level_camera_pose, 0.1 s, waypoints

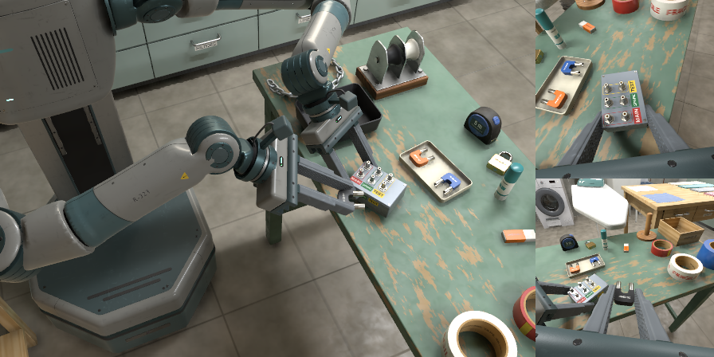R 129 750 526, 82 58 4, -3 11 -99, 34. L 192 880 658, 49 79 -38, -61 0 -79, 70. Camera 905, 0 80 60, 100 0 0
R532687381582558504497511401034 L548720414549579462439500421070

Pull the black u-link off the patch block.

R536690384583555506507501400000 L548720414549578462438500421060
